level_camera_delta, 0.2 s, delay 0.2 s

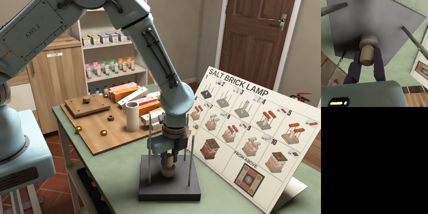R 44 466 574, -1 100 0, 84 1 55, 25. Base. Camera 544, 1 46 89, 100 -2 0

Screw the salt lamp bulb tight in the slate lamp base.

R504500497500533500493 B500500500
